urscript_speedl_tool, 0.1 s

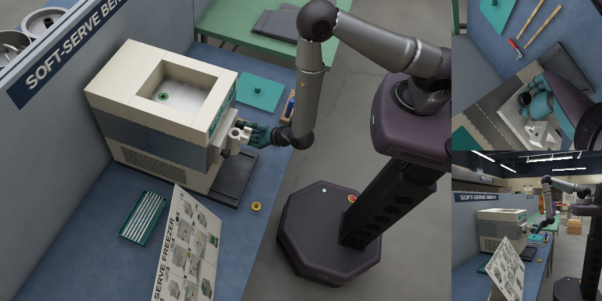R 94 933 719, -94 2 35, 14 94 31, 20, tips 16 23 124, 16 71 125, 6 45 70, -10 42 62, -21 41 56. Base. Camera 1188, 3 83 55, 100 -4 0

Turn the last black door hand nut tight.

speedl(in_tool([0.000, 0.000, 0.000, 0.00, 0.00, 0.00]), a=5)
rq_move(217)
set_thumb([-0.064, 0.043, -0.002])
set_index([0.058, -0.042, -0.005])
set_middle([0.000, 0.000, 0.000])
set_ring([0.000, 0.000, 0.000])
set_little([0.000, 0.000, 0.000])
set_base([0.000, 0.000, 0.00])
